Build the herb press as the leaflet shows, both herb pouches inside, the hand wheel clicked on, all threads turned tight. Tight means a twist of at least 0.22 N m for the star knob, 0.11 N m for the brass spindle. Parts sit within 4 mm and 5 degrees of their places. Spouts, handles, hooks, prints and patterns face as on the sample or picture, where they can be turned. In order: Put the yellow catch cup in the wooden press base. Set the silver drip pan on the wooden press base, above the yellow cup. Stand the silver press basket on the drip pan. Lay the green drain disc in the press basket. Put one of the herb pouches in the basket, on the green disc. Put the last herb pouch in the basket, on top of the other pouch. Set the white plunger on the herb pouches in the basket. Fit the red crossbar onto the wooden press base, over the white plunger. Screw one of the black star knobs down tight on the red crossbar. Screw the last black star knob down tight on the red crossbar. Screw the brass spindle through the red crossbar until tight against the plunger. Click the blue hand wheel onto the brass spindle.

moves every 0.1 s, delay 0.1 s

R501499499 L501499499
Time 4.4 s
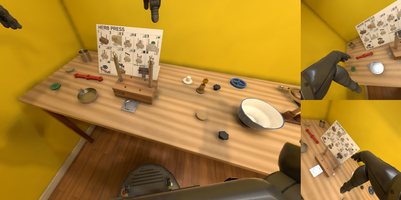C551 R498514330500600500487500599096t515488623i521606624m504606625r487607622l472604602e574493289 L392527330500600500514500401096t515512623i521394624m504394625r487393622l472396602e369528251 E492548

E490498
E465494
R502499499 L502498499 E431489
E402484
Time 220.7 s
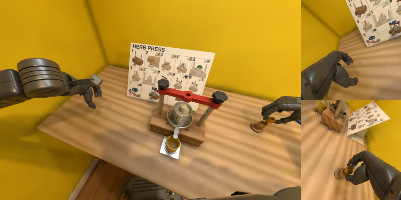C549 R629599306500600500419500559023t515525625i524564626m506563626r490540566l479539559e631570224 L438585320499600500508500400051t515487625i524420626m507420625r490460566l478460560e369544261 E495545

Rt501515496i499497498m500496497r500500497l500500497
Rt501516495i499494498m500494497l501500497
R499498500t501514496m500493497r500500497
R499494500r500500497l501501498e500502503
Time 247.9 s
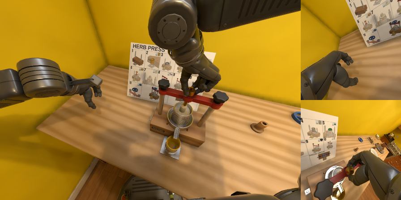C549 R529558308499600500597500525017t506530622i524560625m506563625r490543556l478542551e576488278 L438585320500600500508500400051t515487625i524420626m507420625r490460566l478460560e369544261 E495545

R499498499
Rt516522493i497490496m498485493
Rt506508499i499496499m499495498
R499499499t500499500i500501500m500501500
Rt500499500i500501500m500501500
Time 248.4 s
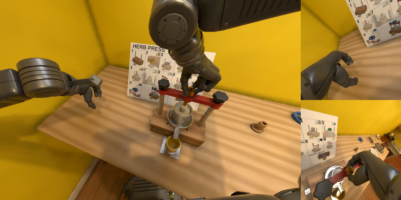C549 R529557308499600501597501525019t506529623i525561625m508564626r490543556l478542551e576488279 L438585320500600500508500400051t515487625i524420626m507420625r490460566l478460560e369544261 E495545

R499499499t500498500i500501500m500501500
R500498499t500498500i500501500m500501500
Rt502495500i499505500m500504499r500499501l500499501
R501498499t505494501i499509500m499506499r500497503l500500503
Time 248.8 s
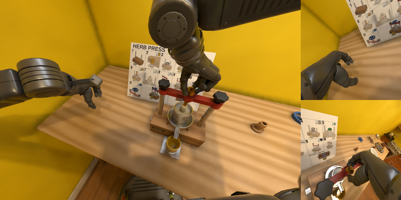C549 R529557308499600500597501524024t506526623i526564625m508568626r490543556l478542551e576488279 L439585320500600500508500400051t515487625i524420626m507420625r490460566l478460560e369544261 E495545

Rt506496501i499509500r500498506l501498505
Rt506498501i499505500m499502500r500499504l500499503
Ri499501500r500500503l501498504
R501498500t502497500i500502500m500502500r500500502
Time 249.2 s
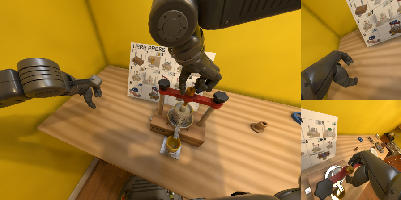C549 R529557308499600500597501524037t513521624i524573625m507573625r490540561l478540556e576488279 L439585320500600500508500400051t515487625i524420626m507420625r490460566l478460560e369544261 E495545

R501487500t501492500i500508500m500508500r500500502l501499503
R502475501t501487500i500513500m500513500r500500502
R511467507500499500500t501483500i500516500m500516500r500500502
R521466516500498500500t501482500i500517500m500517500r500500502l500500501
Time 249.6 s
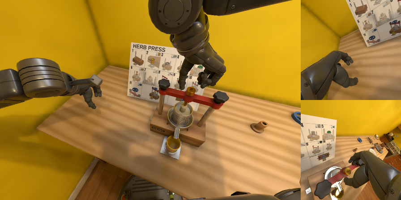C549 R530550308499600500597501524056t515512624i524583625m507583625r490540564l479539559e577487277 L439585320500600500508500400051t515487625i524420626m507420625r490460566l478460560e369544261 E495545

R534478526500497500500t500482500i500514501m500518500r500500502e525507493
R543495533500497500500t500485499i500512500m500515500e529513498
R548507534500497500500i500509498
R549512532501497500500
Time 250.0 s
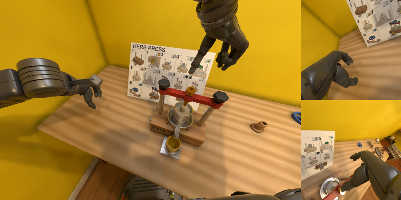C549 R544544320498600500596502528096t515490624i524602626m507604626r490540566l478539560e587490274 L439585320500600500508500400051t515487625i524420626m507420625r490460566l478460560e369544261 E495545

R550516529501496499500
R550517527500496499500i500503499
R549517525500496500500e529522494
R550518523501496500500e528522491
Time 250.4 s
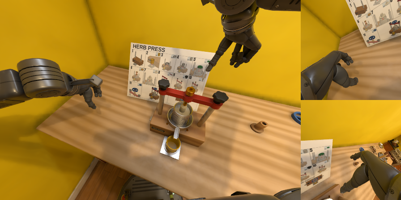C549 R564550332499600499594502533096t515488623i524604625m507606626r490540566l479539560e600499274 L438585320500600500508500400051t515487625i524420626m507420625r490460566l478460560e369544261 E495545

R552519521501496499500e528523489
R552519519501495499500
R553519517501495500500e528533491
R553519515501495500500e528537490
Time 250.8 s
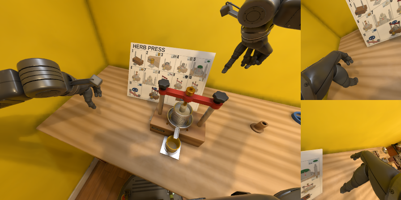C549 R585558340499600499592501539096t515488623i524605625m507606626r490540566l479539560e611509270 L438585320500600500508500400051t515487625i524420626m507420625r490460566l478460560e369544261 E495545

R554519513501495499500e525537489
R553518510501495499500e522533486
R554518507500495499500e520533485
R554517505501495500500
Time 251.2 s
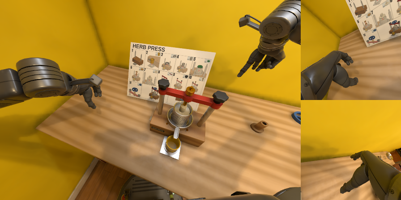C549 R607566346499600500589501545096t515488623i524605625m507606626r490540566l479539560e622523265 L438585320500600500508500400051t515487625i524420626m507420625r490460566l478460560e369544261 E495545

R554517503501496500500
R554515500501496499500
R555515497500495499500
R556515494500495499500
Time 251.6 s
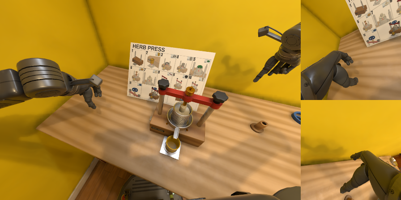C549 R630573347499600499586501551096t515488623i524605625m507606626r490540566l479539560e628534259 L438585320500600500508500400051t515487625i524420626m507420625r490460566l478460560e369544261 E495545

R555514491501496500500
R553513489501496500500
R553513486501496499500
R553513483501495499500
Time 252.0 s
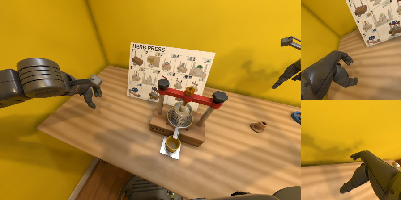C549 R653580343499600500583501556096t515488623i524605625m507606626r490540566l479539560e631543252 L438585320500600500508500400051t515487625i524420626m507420625r490460566l478460560e369544261 E495545

R552513480500496499500
R551513477500496499500
R548513475500496499500
R547514472501497500500
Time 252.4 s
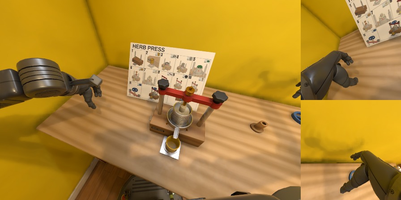C549 R675586335499600500579501561096t515488623i524605625m507606626r490540566l479539560e633548246 L438585320500600500508500400051t515487625i524420626m507420625r490460566l478460560e369544261 E495545

R545517470501497500500
R543522468500497499500
R535529471500497499500
R526534476
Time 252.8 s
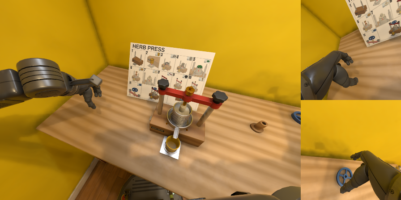C549 R694594323499600500576501565096t515488623i524605625m507606626r490540566l479539560e633552241 L438585320500600500508500400051t515487625i524420626m507420625r490460566l478460560e368544261 E495545

R515533484500499499500
R505525494
R500514499
R498504500500500500500
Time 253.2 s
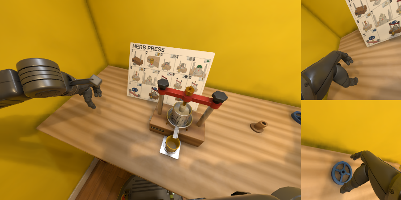C549 R699607317500600500575500566096t515488623i524605625m507606626r490540566l479539560e633554239 L438585320499600500508500400051t515487625i524420626m507420625r490460566l478460560e368544261 E495545

hold
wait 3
R498498501
hold
R498497501
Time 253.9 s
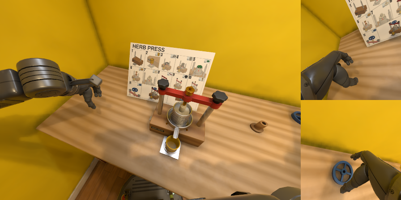C549 R699607317500600500575500566096t515488623i524605625m507606626r490540566l479539560e634554239 L438585320499600500508500400051t515487625i524420626m507420625r490460566l478460560e368544261 E495545

hold
hold
hold
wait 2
R498500500500505500500
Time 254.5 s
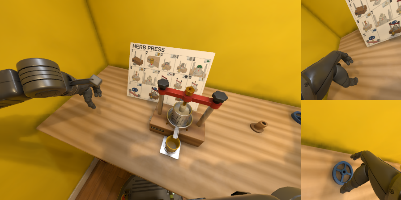C549 R699607317500600500575500566096t515488623i524605625m507606626r490540566l479539560e634554239 L438585320499600500508500400051t515487625i524420626m507420625r490460566l478460560e368544261 E495545

R498501500500511500500
R498501500500516500500
R498501500500518500500
R498501500500519499500
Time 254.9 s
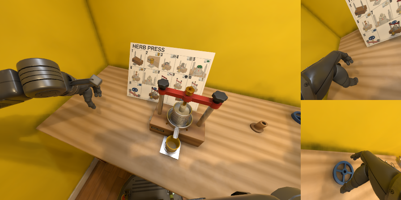C549 R699608317500600500585500553096t515488623i524605625m507606626r490540566l479539560e633554239 L438585320499600500508500400051t515487625i524420626m507420625r490460566l478460560e368544261 E495545

R498501500500518499500
R498501499500516500500
R499502499500513500500
R499507500500508500500
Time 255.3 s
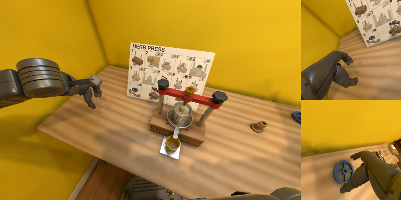C549 R698609317500600500595500531096t515488623i524605625m507606626r490540566l479539560e633553242 L438585320499600500508500400051t515487625i524420626m507420625r490460566l478460560e369544261 E495545

R499512500
R499514499
R499513499
R499510500
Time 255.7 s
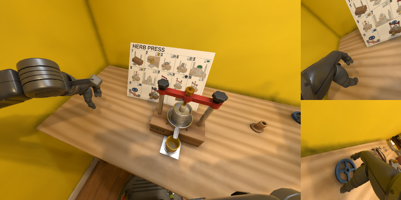C549 R698614317500600500596500526096t515488623i524605625m507606626r490540566l479539560e633552244 L438585320499600500508500400051t515487625i524420626m507420625r490460566l478460560e369544261 E495545

R499508500
R499504500
hold
hold
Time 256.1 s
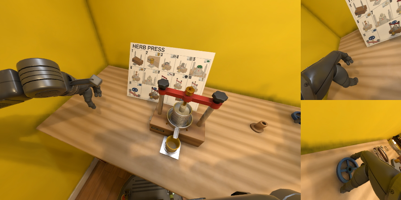C549 R698617317500600500596500526096t515488623i524605625m507606626r490540566l479539560e633552245 L438585320499600500508500400051t515487625i524420626m507420625r490460566l478460560e369544261 E495545

hold
Rt500505502i500498501m500499500
Rt500509502i500495501m500495500
Rt500508501
Ri500496500m500496500
Rt500498500i500501500m500496500
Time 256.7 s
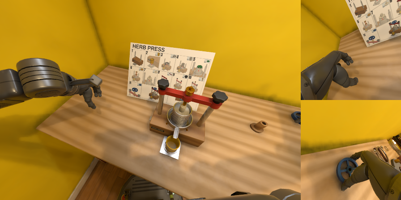C549 R698617317500600500596500527092t515494624i524601625m507602625r490540566l479539560e633552245 L438585320499600500508500400051t515487625i524420626m507420625r490460566l478460560e369544261 E495545

Rm500495500
Rm499500500
Rt500515503i499491502m500494501r500500499l500500499
Rt501533503i499482502m500486500r500500497l501500497
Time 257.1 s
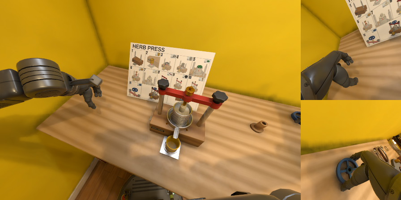C549 R698617317500600500596500527093t515493624i524601626m506599625r490540566l478539560e633552245 L438585320499600500508500400051t515487625i524420626m507420625r490460566l478460560e368544261 E495545

Rt502546499i499476501m500478498
Rt502544499i499478501m500478498r500500497l501501497
R499498500t502543498i498478501r500500497l501501497
R499495500r500500497
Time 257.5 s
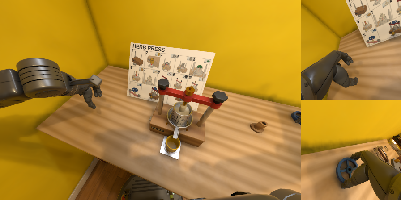C549 R698617317500600500596500526084t515498626i524598626m506597626r490540562l479539556e633552245 L438585320500600500508500400051t515487625i524420626m507420625r490460566l478460560e369544261 E495545

R499489500m499478498r500500497l500500498
R499481500
R498475500m500478498r500501497l500500498
R498474500
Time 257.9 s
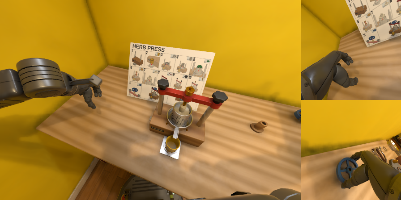C549 R698612317500600500596500526084t515498626i523598626m506597626r490540559l479540554e633552244 L438585320499600500508500400051t515487625i524420626m507420625r490460566l478460560e368544261 E495545

R499478500
R500486500t501542498r499501499l500501499
hold
hold
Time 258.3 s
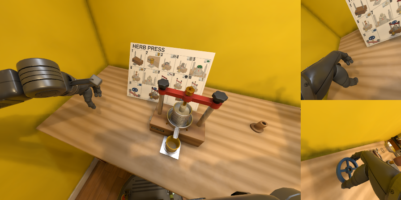C549 R698605317500600500596500526084t515498626i524598626m506597626r490541557l479540552e633552243 L438585320500600500508500400051t515487625i524420626m507420625r490460566l478460560e369544261 E495545

Rr500501499l500501499
R498497500
R496488500500499500500
R493477499500497500500
R483466499500494500500
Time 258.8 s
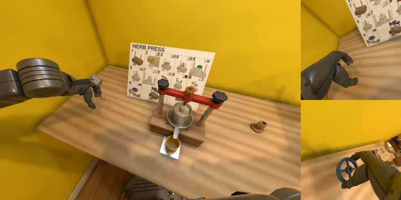C549 R698602317500600500596500528084t515498626i524597626m506597626r490542556l478542551e633552242 L438585320499600500508500400051t515487625i524420626m507420625r490460566l478460560e368544261 E495545

R471461498500491500500
R461462498500489500500
R456466497500487500500
R452470497499486500500
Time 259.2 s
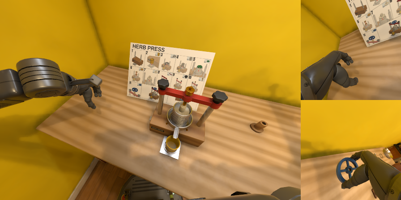C549 R686588317500600501592500540084t515498626i524597626m506597626r490542556l478542551e634555235 L438585320500600500508500400051t515487625i524420626m507420625r490460566l478460560e369544261 E495545

R450472497499484500500
R448474498500483501500
R447475498500483501500
R447478498499482501500
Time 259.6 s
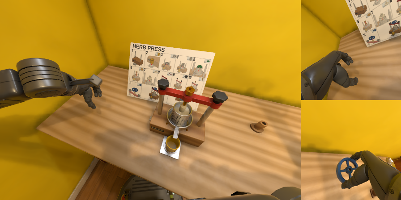C549 R666577315501600501581499559084t515498626i524597626m506597626r490542556l478542551e634558229 L438585320499600500508500400051t515487625i524420626m507420625r490460566l478460560e369544261 E495545

R446479498499481501500
R446480498499480501500e500503499
R446481498500480501500e500502501
R447483498500480501500e500500503
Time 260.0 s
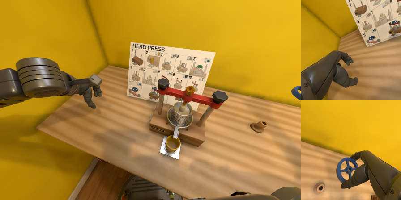C549 R644568314501600500562499578084t515498626i524597626m506597626r490542556l478542551e634559227 L438584320500600500508500400051t515487625i524420626m507420625r490460566l478460560e369543261 E495545

R448482498500480501500e500498507
R448484498499480501500
R448485498499481501500
R448485498499481501500
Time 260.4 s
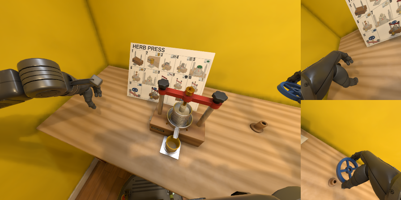C549 R624562313500600500538500592084t515498626i524597626m506597626r490542556l478542551e634559229 L438585320499600500508500400051t515487625i524420626m507420625r490460566l478460560e369544261 E495545

R448485498500480501500
R447485498500480500500
R447485498500480500500
R446486498500480501500
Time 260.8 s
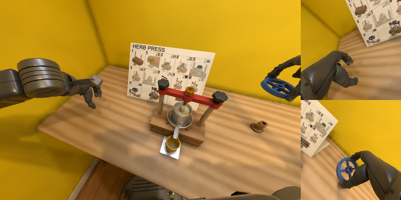C549 R603556312501600500512500599084t515498626i524597626m506597626r490542556l478542551e634555234 L438585320499600500508500400051t515487625i524420626m507420625r490460566l478460560e369544261 E495545

R446487498499481501500
R446487497499481501500
R445487497500481501500
R444488498500482501500t501541498i499477501r500501499
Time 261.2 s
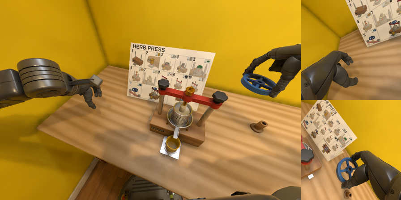C549 R581551311500600500484500599084t515498626i524597626m506597626r490542556l478542551e633547243 L438585320499600500508500400051t515487625i524420626m507420625r490460566l478460560e369544261 E495545

R444489498500483500500e491472527
R445490497500484500500
R446489497500485501500
R445491497500486501500
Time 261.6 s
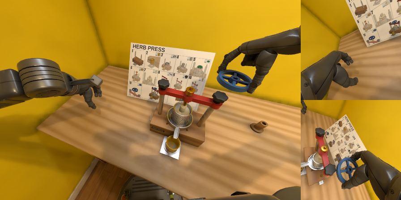C549 R558547310501600500461500592084t514498625i524597626m506597625r490543556l478542551e630536254 L438585320499600500508500400051t515487625i524420626m507420625r490460566l478460560e369544261 E495545

R445493497500487501500
R447496497500489501500t503541499e478472528
R451499497500491501500
R466506498500494500500
